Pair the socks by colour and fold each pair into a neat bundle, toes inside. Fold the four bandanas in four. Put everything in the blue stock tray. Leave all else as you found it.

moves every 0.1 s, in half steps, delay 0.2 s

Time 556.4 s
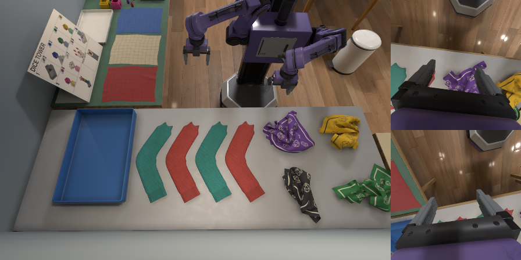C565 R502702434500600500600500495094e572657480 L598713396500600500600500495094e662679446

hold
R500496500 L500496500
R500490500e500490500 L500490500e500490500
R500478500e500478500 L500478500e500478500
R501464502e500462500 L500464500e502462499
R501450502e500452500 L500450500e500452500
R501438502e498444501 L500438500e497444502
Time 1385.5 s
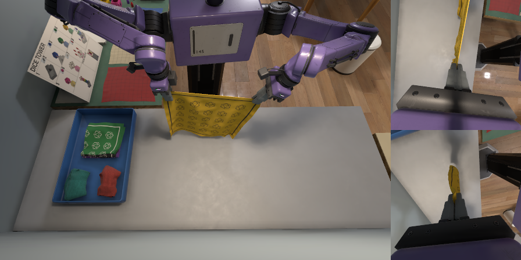C565 R478658353511599500505500600006e403602402 L553658349459591502505500600002e640633396

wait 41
R497502499499500503500
R497502499500500507500e506498491 L500502500
R496504501500500514500e511494485
R496504501500500517500 L500504500
R494504499502500520500e522484480 L500504500
R493504500500500522500 L500506500
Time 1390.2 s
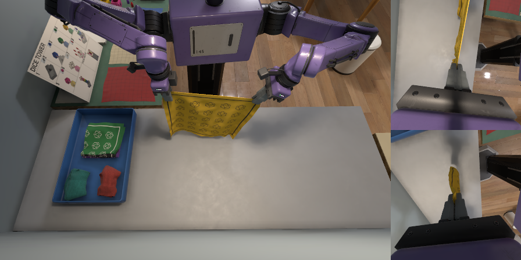C565 R477659353506600500505500600006e405601400 L553659349459591502505500600002e640633396

R493504500500500522500e527484479 L501506502
R494506502500500522500
R496504501501500519500e520492479 L501504502
R496504501502500513500 L500502500
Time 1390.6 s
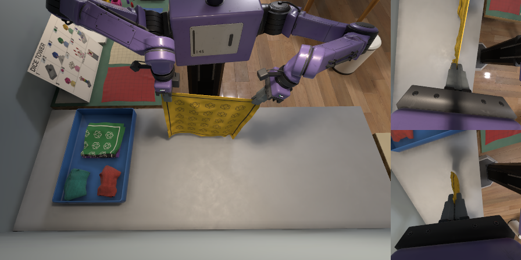C565 R476660353494600500505500600006e409598397 L553660349459591502505500600002e640634396

hold
R497502499501500504500
hold
hold
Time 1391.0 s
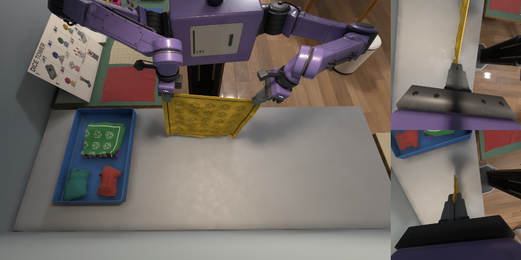C565 R476660353487599501505500600006e411597395 L553660349459591502505500600002e640634396

hold
hold
L500500500
hold
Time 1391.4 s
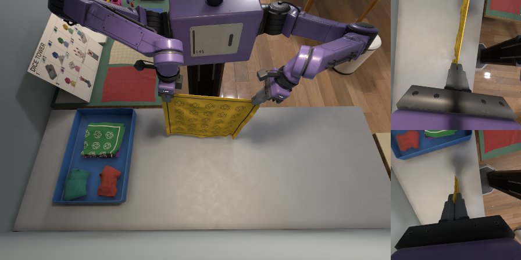C565 R475660353486599501505500600006e411597395 L553660349459591502505500600002e640634396

hold
hold
hold
hold
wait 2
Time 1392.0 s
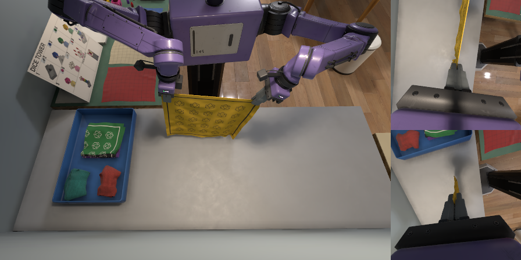C565 R475660353486599501505500600006e411597395 L553660349459591502505500600002e640634396

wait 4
R500510500 L500506500
R502524499 L499514498501500497500
R501540494 L498526494
R500550486e496522473 L498534487499502496500
R497552471e500524468 L498542470
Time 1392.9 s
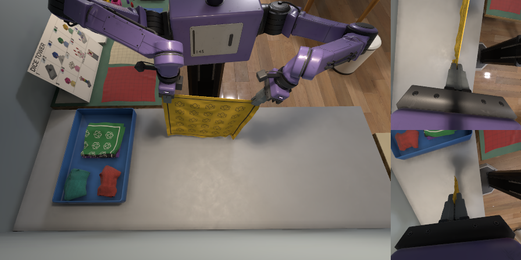C565 R476663353486599501505500600006e411598394 L553662349460592502505500600002e640634396

R498550455 L498546455
R496546442 L498546441
R497544436 L497546436
R498542433497500499500 L498542433498498501500
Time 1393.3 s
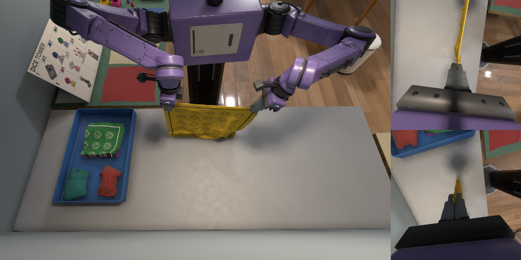C565 R475672347486599501505500600006e412601388 L552669343461592503506500600002e638636393

R498542433 L496542435496498501500
R497540432494498499500 L498540433
R497538432493498500500e512526465 L497538432493498500500
R497536432490498500500 L497538432493498500500
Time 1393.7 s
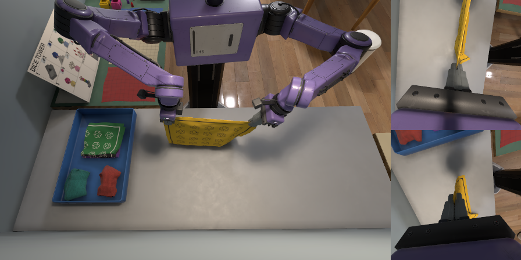C565 R475679336486599501505500600006e415604382 L552676332461592501505501600002e634638388

R498536431490500500500 L497538432491498501500
R498536431490500500500 L497536432490498500500e475522474
R495536430490500500500 L497538432490498500500
R497538432 L497538432491498501500
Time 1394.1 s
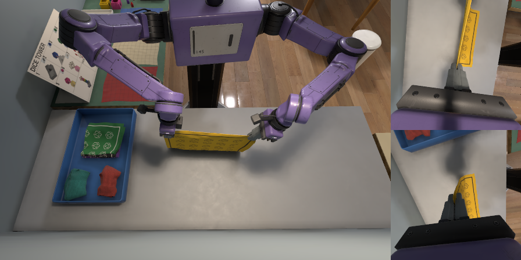C565 R474685325486599496505505600006e418608376 L551682321461592497504504600002e630640383

R497538432493500500500 L497538432491500501500
R497538432493500500500 L497538432493500500500
R497538432493498500500e520530469 L497538432493500500500
R497538432493498500500e520532469 L498538433493498500500
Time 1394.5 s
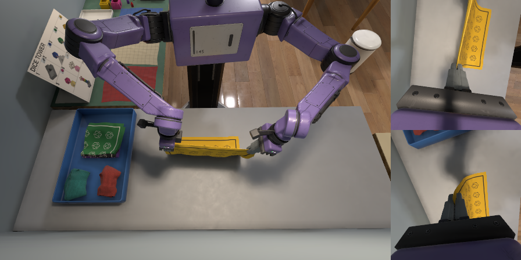C565 R474691314485599493505508600006e422611371 L551688310461592493504509600002e625644379

R497538432493498500500e522536468 L498538433493498500500
R497538432493500500500 L498540433493498500500
R498538433492500498500 L498540433
R498540433493500500500 L496540435493498500500
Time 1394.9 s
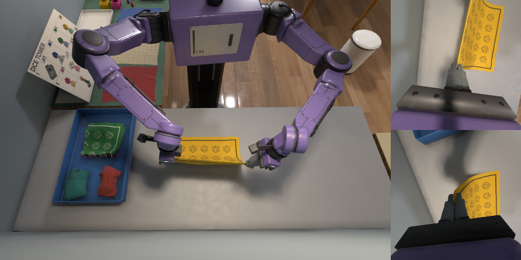C565 R473698303485598489504511599006e425617366 L550695299461591490503512599002e618646374

R498540433493500500500 L496538435
R497538436493500500500 L496538437493498500500
R497534439493500500500 L498534441
R499528450 L497528451
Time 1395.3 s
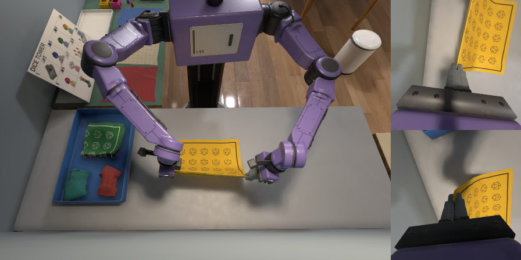C565 R472704293485598486504514599006e431622361 L550701288460591488502514599002e610649370

R499520460 L497522461496500501500
R500512476 L498512477
R501504487497500499500 L499506488
R501500497
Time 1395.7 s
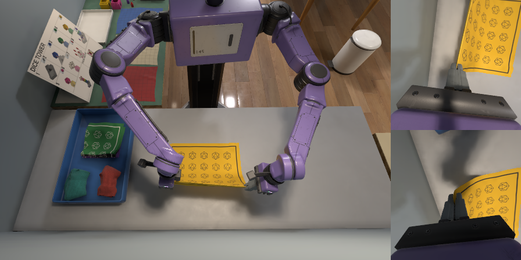C565 R472709285485598485504516599006e435626358 L549706281460591486502516599002e602651367

R500498500
hold
hold
hold
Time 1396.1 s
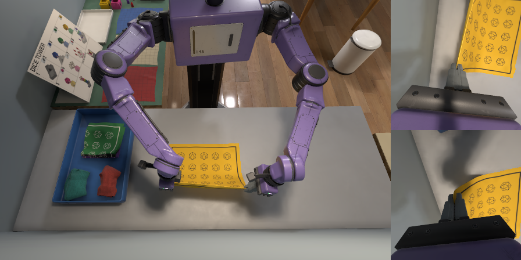C565 R472709285485598484504517598006e435626358 L549706281460591485502517599002e601651367

hold
R499500503 L501498502
R501500512 L501500512501500497500
R499502523499498498500e479498508 L500500524502502496500
R500506539 L498504543503506493500
R499510552498498497500 L497506556503510493500
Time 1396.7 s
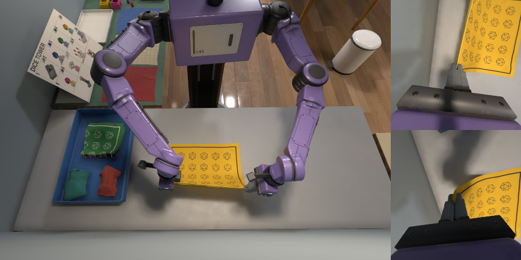C565 R472709286485598484504517598006e434626359 L549706281461591485502517599002e603651367

R501514560496498498500 L497510566502512492500
R500516566496498498500 L499514572500512493500
R500518566496498498500 L499516572498514494500
R500520563495498496500e460494523 L499520572498514494500
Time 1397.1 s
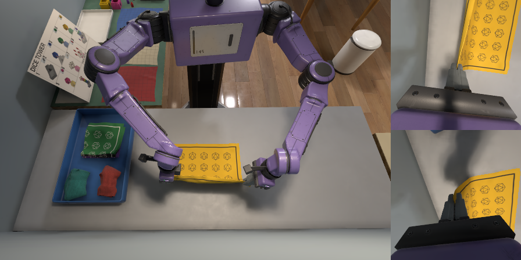C565 R472710294487597482503519598006e428624362 L549707290464592488508516598002e611650370

R501522560495498496500e462500522 L497522570497516495500
R501524558492498496500 L498524567493516497500
R502528555491498497500 L498528564490516500500
R500530553488498496500 L499532562486516500500
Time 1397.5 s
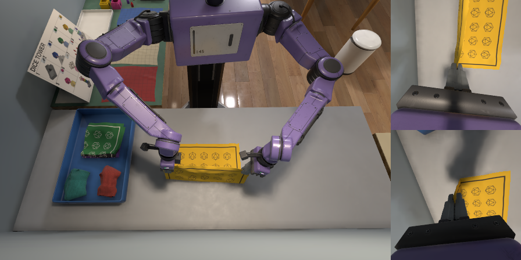C565 R472714304489597478502522598006e422623366 L549710301466593489516517597002e619651375

R504532551487496495500 L499536562481518501500
R503534549485496496500 L498540560477518502500
R501538548484496494500 L498542560476520500500e546526546
R500540546482498495500e474522511 L498544557473518499500
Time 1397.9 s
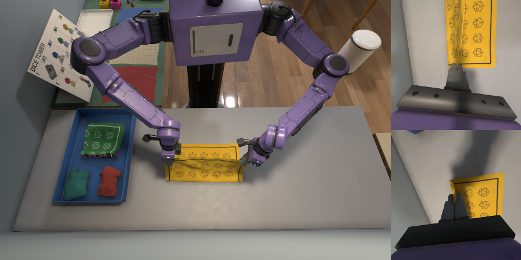C565 R472719312491595472501529596006e417623369 L548715311465592484525526593002e627654381

R502540545482498495500 L499544554474518498500
R502540545482498495500 L498546550474518498500
R501542543482496495500 L497548548475518495500
R501544543482496495500 L499552547475518495500
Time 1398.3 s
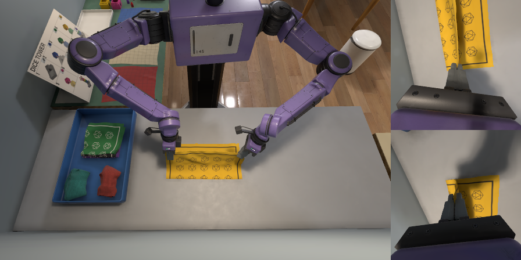C565 R473725320494592462501538593006e414626370 L548723321463589474534539586002e633658388

R501548540482496495500 L498552546475518493500
R500548539481498496500 L499554544475518493500
R499548537481498496500 L499552540475518493500
R500546534482498495500 L499552537478516493500
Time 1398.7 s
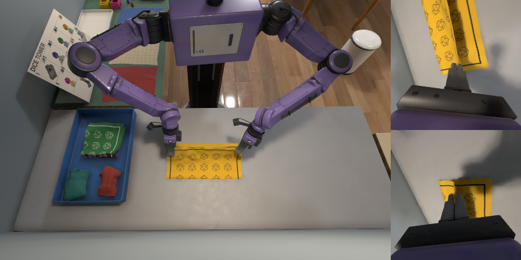C565 R473732327497588453500547588006e411632370 L548731328463586466544549575002e636661392

R501538529485496496500 L501544529481514494500
R502532523488498496500 L500536522485510496500e505524518
R500520514492498498500 L500522514491506497500e506518515
hold
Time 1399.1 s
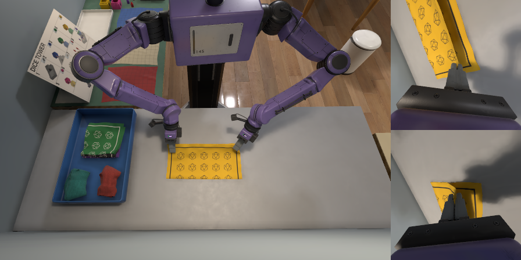C565 R473739332499583445500555583006e410639370 L548739334463583459552556565002e637665396

hold
hold
hold
R500498500500500500505 L501500497500500500510
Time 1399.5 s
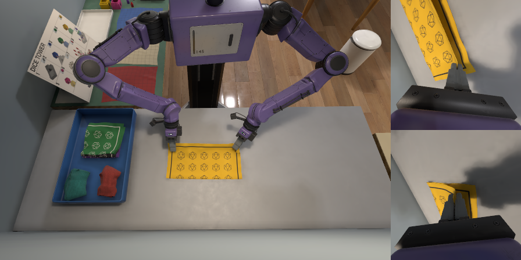C565 R473741333500582443500557582006e410641370 L548741335463582457554557562002e637666397

R499498498500500500508 L501500497500500500513
L499500496
R499500498500500500508 L499498496500500500507
L499498496
R502498499 L499498496
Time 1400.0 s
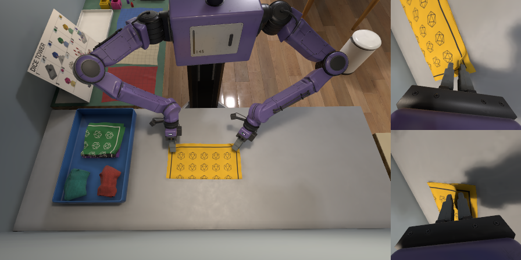C565 R473741333500582443500557582022e410640370 L548741335463582457554557562022e637666396

hold
hold
hold
hold
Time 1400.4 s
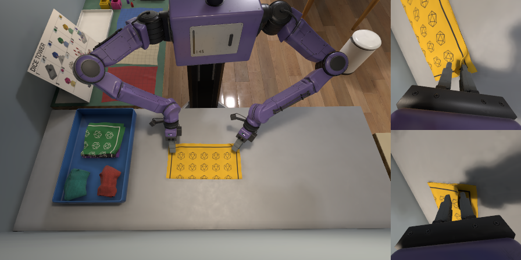C565 R473741333500582443500557582022e410640370 L548741334463582457554557562022e637666396

R498490508 L505492504
R499480516500500500504 L510482510500500500505
R498464528 L515468519
R501452536500500500506 L519458524500502500503
R501450536 L520456522
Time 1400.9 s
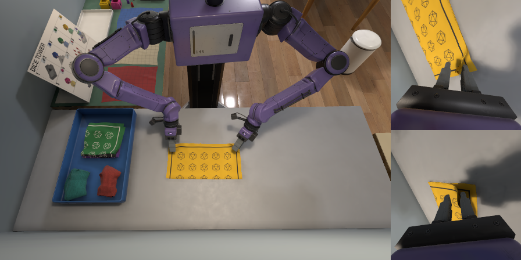C565 R473738335500582443500557582026e409639372 L549739335463582457554557562027e638665398

R502454530500500500503e477488526 L516460520500500500503
R501466516 L509470513
R502478506501498502503 L502480506503496501500
R504484495503494505500 L496486501505492504500
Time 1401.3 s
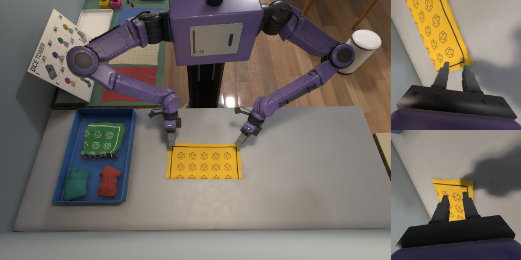C565 R473731340500582443500557582033e405637376 L552732339463582457554557562033e642661401

R508488490506492505500 L492488498508488504505
R510490486508488509500 L487488499511482505500
R513490484510486510505 L483488500513478505503
R514492481511482512500 L480488499516474506500
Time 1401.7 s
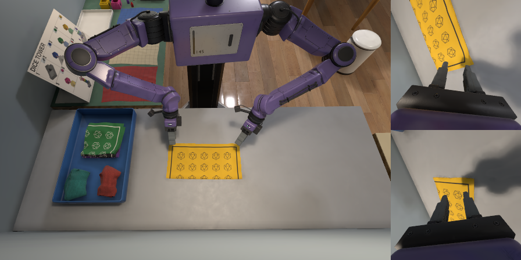C565 R474729339500583445495555583036e405634376 L551730339463583458549556567038e642660400

R516490477512480511500 L477490499517472507500
R517492476514478513500 L476492500518468509500
R521492474516476513505 L473492499521466510505
R521494474516474513500 L471494501521462510500e473516472
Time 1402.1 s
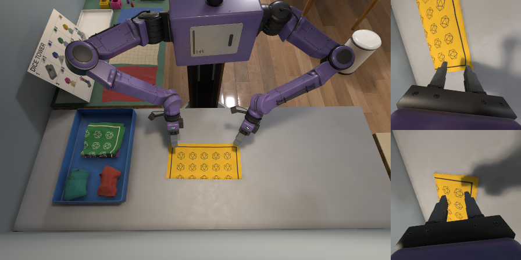C565 R476727335500587450483549586041e409629373 L547728339467585460536551578041e639661396

R521494471516472513500 L470494499523460508500e472518471
R523494470516470513500 L468494500523458508500
R523494470517468515505 L469494497523456508505
R524494468519468514500 L467494498523456508500
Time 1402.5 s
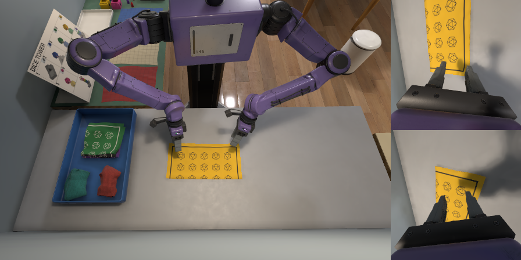C565 R479726331500591459466539586046e415625370 L543727339470589464514541590046e634663392

R524496468518468512500 L467496498521454510500
R524496468518468509500e527498483 L468496500520454508500
R524496471518468509505 L468498500519454506505
R525496473517470507500 L470496499518456505500
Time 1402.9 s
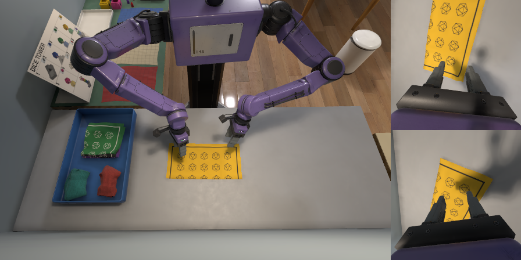C565 R483726326500595468448527581051e421622366 L537726338475591469489529595051e629665386

R523498474517470507500 L470498499518458505500
R525498476515472507500 L472498498516460506500
R523500477515472507505 L474500498515462504505
R522500480513474505500 L474500498514464503500
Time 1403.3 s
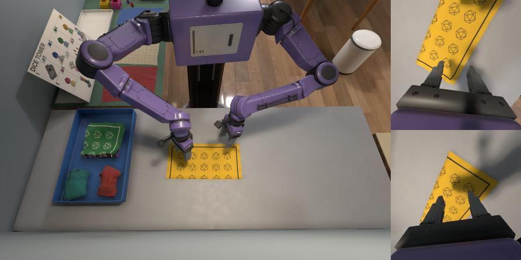C565 R487725321500598478434516573056e426623363 L532726338479594473465519592056e623667382

R521500481514474503503 L476500500514464503500e467516484
R521502481514474503500 L474500498514464503500
R521502481514474503500 L476502500512464504505
R524504481514474503500 L476504500511464502500
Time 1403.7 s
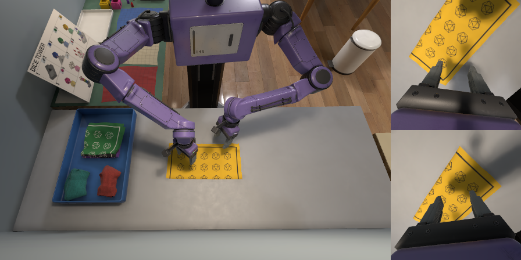C565 R491725318500599486423509564064e430625361 L528726338483596476446511584061e617669379

R524504481514474503505 L476506500511464502500
R524506481513474501500 L476504500511464502500
R524506481513474501500 L477506499512464499505
R524508481513474501500 L477506499512464499500
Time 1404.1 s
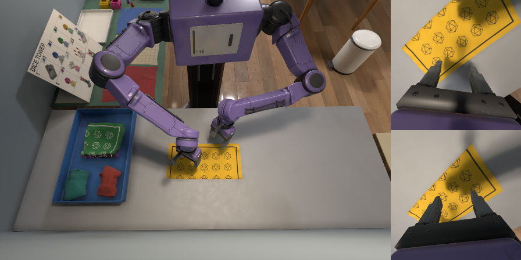C565 R495726315500600494415503552069e434629358 L524727338486597480430505571066e611671376

R524508481513476501505 L474506498510464500503
R524510481514476500500 L474508498510462500500
R525510483513476498500 L476508500510462500500
R526512485513474498500 L476510500509462499500
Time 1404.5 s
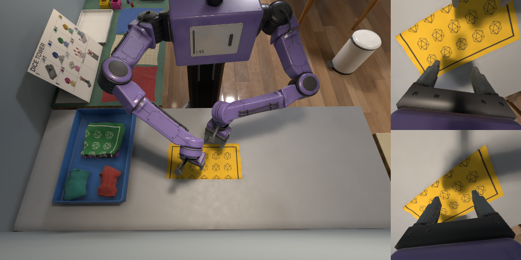C565 R498727312500600502408499540074e439633356 L521728338490598483417501555074e605672374

R525512483513474498505 L477510499509464499505
R525512483513474498500e535542490 L477512499509464499500
R525512483512474496503 L476512500509464499500e461516496
R526514485512474496500 L476512500508462497500
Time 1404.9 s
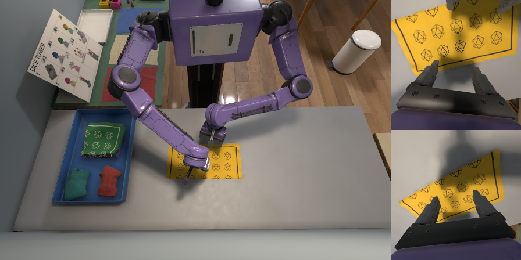C565 R502729309500600510403498525079e445639354 L517730337494599487407499537079e599674373

R526516485512474496500 L476514500508462497505
R526514485512476496500 L477512499506464498500
R524514486512478496503 L477512499506468498500
R522512490509482496500 L483510500505472497500
